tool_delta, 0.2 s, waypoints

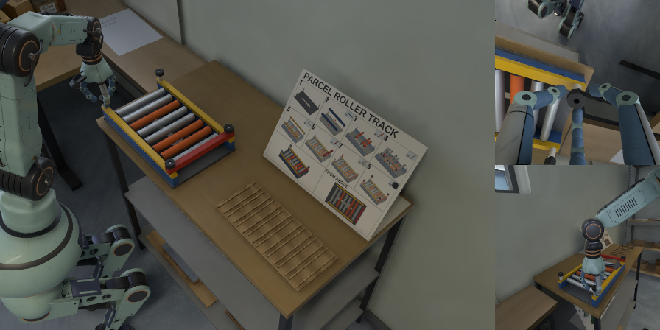R -463 1010 1187, -1 100 0, -50 0 86, 40, tips 0 -28 147, 25 14 147, -24 14 146. Base. Camera 1108, 0 75 66, 100 0 0

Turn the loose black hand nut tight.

R501501500500500440499t500500500i500500500m500500500 B500500500
